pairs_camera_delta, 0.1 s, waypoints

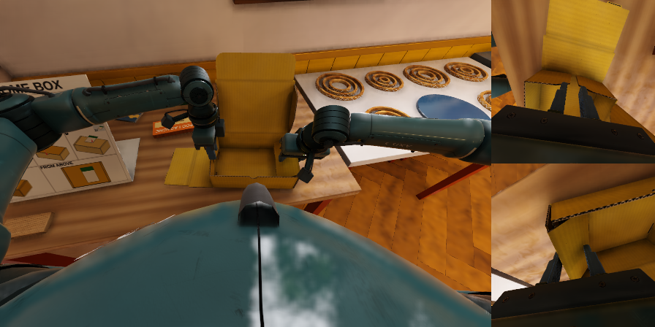R 132 -16 536, -13 26 96, -99 -6 -12, 40. L -98 -36 531, 1 57 82, 2 -82 57, 23. Base. Head 3 55. Camera 489, 0 -58 -81

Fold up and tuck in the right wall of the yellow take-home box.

R: position x=+0 y=+6 z=+26 rotation rx=+10.2 ry=+8.4 rz=-1.7 grip=-5 | L: position x=-1 y=+7 z=+9 rotation rx=-1.3 ry=-0.1 rz=-0.1 grip=+1 | base forward=+0 left=+0 turn_left=+0.0 | head pan=-0.7 tilt=-0.6
